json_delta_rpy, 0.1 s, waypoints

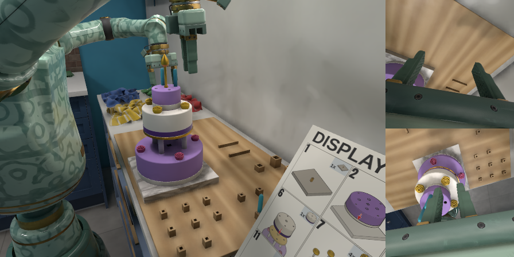R 440 -153 326, 6 0 -100, 1 -100 0, 25. L 451 194 193, 5 -18 -98, 94 34 -1, 80. Base. Camera 256 -721 431, 29 87 -40, 95 -32 -1

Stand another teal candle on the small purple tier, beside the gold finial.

{"right": {"position": {"x": 10.7, "y": -19.7, "z": -21.3}, "rotation": {"roll": -0.6, "pitch": -1.2, "yaw": -3.4}}, "left": {"position": {"x": -0.2, "y": -0.5, "z": -0.3}}, "base": {"forward": 0.3, "left": 0.0, "turn_left": 0.0}}
